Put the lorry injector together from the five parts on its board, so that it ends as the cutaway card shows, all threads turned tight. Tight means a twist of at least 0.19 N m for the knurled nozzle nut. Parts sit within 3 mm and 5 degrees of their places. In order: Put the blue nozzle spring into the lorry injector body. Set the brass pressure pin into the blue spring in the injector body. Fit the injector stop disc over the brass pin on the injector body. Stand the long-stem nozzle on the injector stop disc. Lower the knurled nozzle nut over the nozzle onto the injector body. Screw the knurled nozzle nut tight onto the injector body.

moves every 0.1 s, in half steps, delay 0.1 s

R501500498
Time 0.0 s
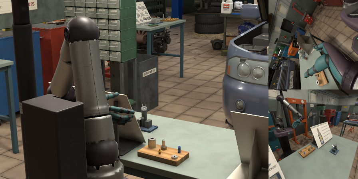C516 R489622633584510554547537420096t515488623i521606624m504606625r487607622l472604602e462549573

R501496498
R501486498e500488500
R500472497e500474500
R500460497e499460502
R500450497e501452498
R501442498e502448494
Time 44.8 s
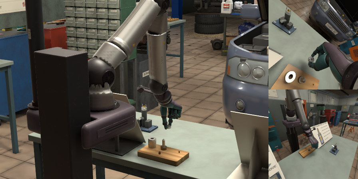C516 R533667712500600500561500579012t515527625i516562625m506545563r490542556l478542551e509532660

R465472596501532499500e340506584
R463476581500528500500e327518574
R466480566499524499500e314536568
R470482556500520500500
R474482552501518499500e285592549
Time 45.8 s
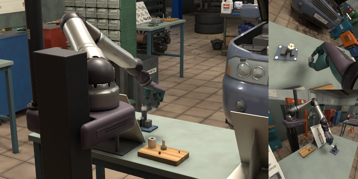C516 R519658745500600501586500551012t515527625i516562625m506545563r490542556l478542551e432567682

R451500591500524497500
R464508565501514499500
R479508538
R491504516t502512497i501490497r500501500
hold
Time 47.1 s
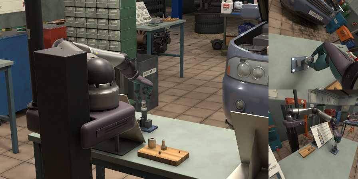C516 R510658763501600501592499539012t516527625i515563625m506545563r490543556l478542551e430582684

hold
hold
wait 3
R501498499499502499500
R501502499496502496500
R504504498496502496500
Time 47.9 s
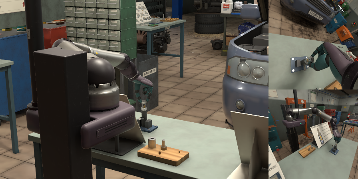C516 R510659763502600500592498538012t516527625i515563625m506545563r490543556l478542551e430583684

R501506499
R503506497
R500506497
R500506497
R500506497
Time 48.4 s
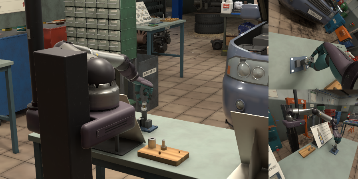C516 R511660763503600498593498538012t516527625i515563625m506545563r490543556l478542551e430585684

R500506497
R500508497
R500510497
R500512497
R500510497
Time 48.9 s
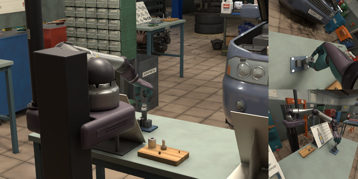C516 R510663763503600498593498538012t516527625i515563625m506545563r490543556l478542551e431586684

Re499514501
hold
hold
hold
hold
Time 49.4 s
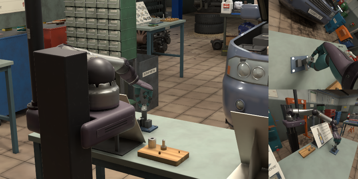C516 R510664763503600498592498538012t516527624i515563625m506545563r490543556l478542551e430588684

Rt500506499i501495499
Rt500501500i500499500
Rt500498500i500502500
Rt500496500i500504500
Rt500490499i500512499m500500502r500499502l500499501
Rt500490500i500513500m500498506r500497503l501497503
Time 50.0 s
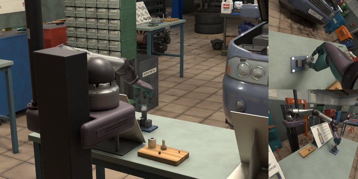C516 R510664763503600499592498538019t516522625i516568626m506545563r490542556l478542551e430588684

Rt500494500i500509500m500498507r500498506l500499504
Rm500499507r500499504l500499503
Rm500500505r500500503l500501504
Rm500500504r500500502l501499504
R500492497r500500502l501499504
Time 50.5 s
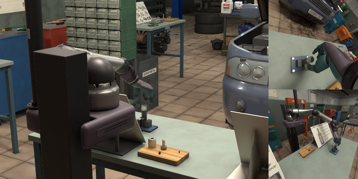C516 R510664763503600499592498538029t516516625i516577626m506543573r490540562l478540557e430588684

R500482497r500500502
R501472496r500500502
R501466496r500500502
R501472496
R500482497
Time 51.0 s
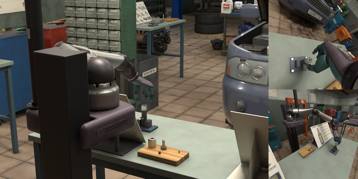C516 R510658763503600499592498538029t516516625i516577626m506543574r490540566l479539559e430584684

hold
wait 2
Rt499500500i500501500m500500501
Rt499494501i500508501m499501512r500499505l500500501
Rt499484501i502518501m498512533r499502527l501498514
Rt500476499i505524499m498541547r497528551l499510538
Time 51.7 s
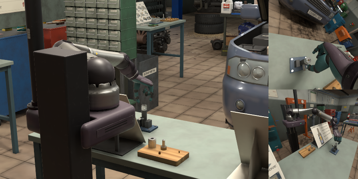C516 R510658763503600499592498538041t515509626i516586627m506544589r490538574l479538563e430584684

Rt501478497i503516498m498554537r498555549l495542546
Ri504511498m500545517r498563526l491561529
Ri502505499m500524502r500535507l495551506
Rm500513499r500516498l499525494
Rr500507499l500511495
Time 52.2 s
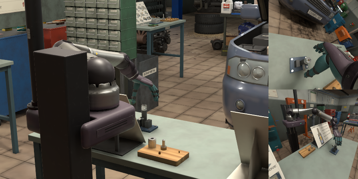C516 R510658763503600499592498538096t515488623i521605624m504604625r487602623l473598605e430584684

Rm500504500
hold
hold
R507494487t500509502i500496501m500495500r500496500l500496502
R515490473500498500500t500518502i500488501m500488500r500488500l500490505
R529488445499488501500t499517501m500488500l500490505
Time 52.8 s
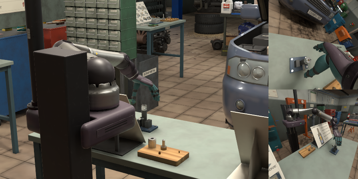C516 R512658761503600498592498538089t516496624i521599626m504601625r487601622l472597606e430583683

R540488422500476503500t499512500i500492499m500488500r500490499l500489503e505420491
R547496405500466503500i500493499m500488500r500489500l500490502
R550504402501462501500t500507500i500490500m500488500r500489500
R539508419500466500500t500507500i500499500m500501500r500495500l500501500
R528506441499474499500t501512500i500499500m500502500r500497500l500502500
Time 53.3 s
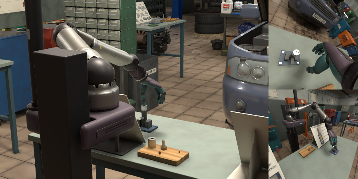C516 R521657743501600500581499559058t515511624i521585626m504584625r487585622l472585610e440556682

R520506458499480499500t501500500i500500499m500499500r500497500l500499500
R517506464500484500500t500502500i500495500m500494500
R518510460499486501500t500496500
R520506455499484501500e684418455
R519504453500480500500e696432439
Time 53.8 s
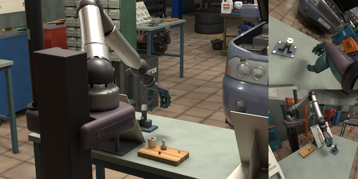C516 R525660735502600499573500568053t515514624i521582626m504582625r487582622l472584610e469537676

R519498453503476500500e676452434
R515502448501474501500e636474438
R510506436501472501500e628484433
R508510415500466503500e640490414
R506510396502458504500e645496394
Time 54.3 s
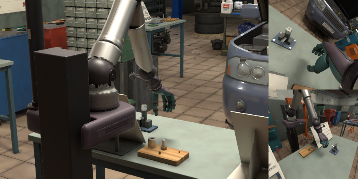C516 R529661722503600499559499581054t515513624i521582626m504582625r487582622l472584610e504529661

R503508388502456504500e638502380
R499510387502454504500
R496512387500454503500
R497520391500456503500
R498534400500462503500
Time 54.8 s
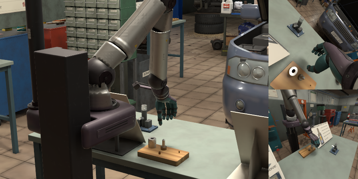C516 R529664696501600500525500597054t515513624i521582626m504582625r487582622l472584610e530532633

R499544422500474503500
R498546455500486503500
R496536480
hold
hold
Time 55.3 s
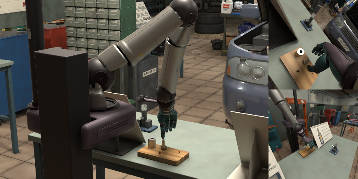C516 R528672686500600500513500599054t515513624i521582626m504582625r487582622l472584610e541541622

hold
hold
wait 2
R497500500
hold
hold
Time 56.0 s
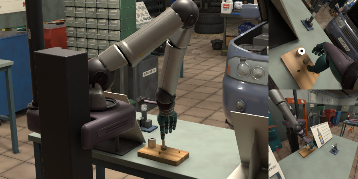C516 R528672686500600500513500599054t515513624i521582626m504582625r487582622l472584610e541541623

hold
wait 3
R499514499t500504500i500495500m500495500r500495500l500496500
R499530499500498500500
R499546499t500504500i500495500m500495500r500495500
R500552497t500504500i500494500m500495500r500495500l500496500
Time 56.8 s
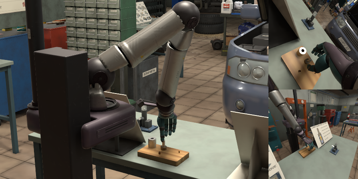C516 R528678686500600500512500599044t515517624i521576626m504576625r487577622l472580610e543545624

R498548496t500504500i500494500m500495500r500495500
R499540499t500504500i500494500m500495500r500495500l500496500
R499526499t500504500i500494500m500495500r500494500l500496500
R499514499t500504500i500494500m500495500r500494500l500496500
Rt500504500i500494500m500495500r500494500l500496500
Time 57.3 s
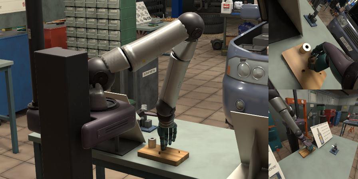C516 R528685686500600500512500599031t515522624i521567626m504569625r487569622l472574610e546553627

Rt500504500i500494500m500495500r500494500l501495500
Rt499504500i500494500m500495500r500494500l501495500
Rt499505500i500493500m500495500r500494500l500495500
Rt500505500i500498500m500495500r500494500l500495500
Rt500500499i500499499m500494500r500494500l500495500
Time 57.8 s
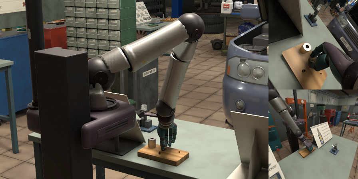C516 R528685686500600500512500599020t515526625i521561626m504562626r487559622l472566610e546553627

Rt500505499i500495498m500499499r500495500l500490500
Rt501511498i500491498m500498499
R499500499t501514497m500499498
Rm500497499r500499500l500497499
Ri499492498
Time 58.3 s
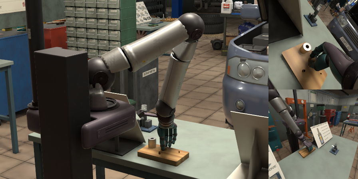C516 R528685686500600500512500599018t515527624i522559626m504562626r487554622l472556609e546553627

Ri499492497m500496498
Rt501512497i499491497
R499498499
R499486499t502513497m501496499
R500468500t502514497
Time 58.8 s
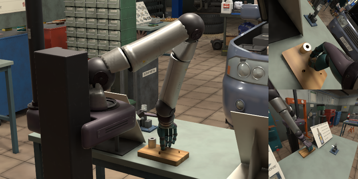C516 R528684686500600500512500599018t515527625i522559626m504561625r487554622l472555609e546553627

R499448501494502503500
R499438504485504508500i499491497
R496442507474506517500t502515496i499490497m500495498
R498452511467506521500t502516496
R496462513463506525500
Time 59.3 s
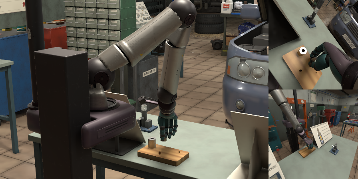C516 R528673687491599487514514598018t515528625i522559626m504562626r487554622l472555609e537539629

R496466516463508525500i499489496
R495468517463508525500
R494468519461508524500
R491470519461508524500
R491472519461508524500
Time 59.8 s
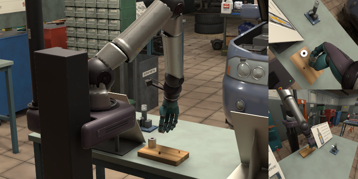C516 R526666690471587460514545588017t515528625i522559626m504562626r487554622l472555609e529534640

R489474520463508525500
R489476520463508525500
R489476520461508527500
R489476520460508526500
R489478520461508524500
